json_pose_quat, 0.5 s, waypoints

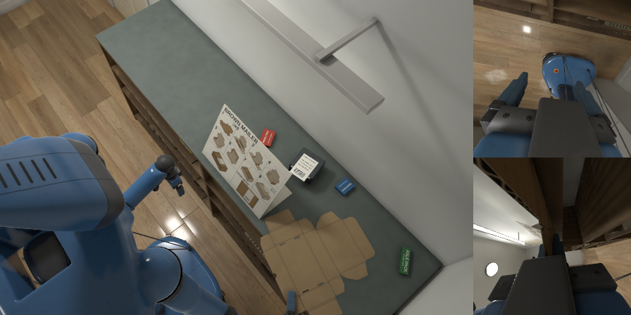R 413 -451 1, 71 70 0, 0 0 -100, 7. L 318 226 2, 0 0 -100, 0 -100 0, 94. Base. Camera 155 -480 1574, 27 36 -89, 78 -62 -2
{"right": {"position": [0.413, -0.451, 0.001], "rotation": [0.653, -0.651, 0.273, -0.274], "gripper": 0.007}, "left": {"position": [0.318, 0.226, 0.002], "rotation": [0.000, 1.000, 0.001, 0.001], "gripper": 0.094}, "base": [0.000, 0.000, 0.000]}

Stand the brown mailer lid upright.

{"right": {"position": [0.415, -0.452, 0.199], "rotation": [0.655, -0.649, 0.246, -0.300], "gripper": 0.000}}
